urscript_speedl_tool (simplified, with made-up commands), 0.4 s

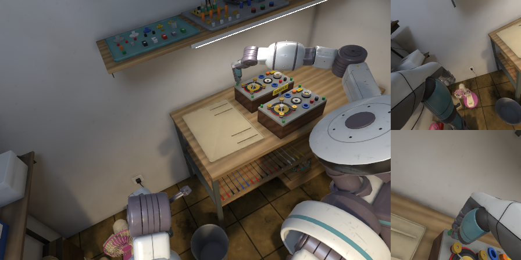R 146 786 1232, -3 100 8, -27 -9 96, 0, tips 22 46 153, 25 66 155, 8 55 93. L -232 652 308, 0 100 0, 69 0 -72, 119, tips 21 14 152, 30 -130 154, 6 -130 154. Base. Camera 944, -11 69 72, 99 16 0

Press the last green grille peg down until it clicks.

right: speedl(in_tool([0.000, -0.002, 0.020, 0.00, 0.00, 0.00]), a=5)
right: rq_move(255)
right: set_thumb([0.001, 0.018, -0.006])
right: set_index([0.002, -0.020, -0.006])
right: set_middle([-0.001, 0.001, -0.003])
left: speedl(in_tool([0.000, 0.000, 0.000, 0.00, 0.00, 0.00]), a=5)
left: rq_move(0)
left: set_thumb([0.000, 0.000, 0.000])
left: set_index([0.000, 0.000, 0.000])
left: set_middle([0.000, 0.000, 0.000])
set_base([0.000, 0.000, 0.000])
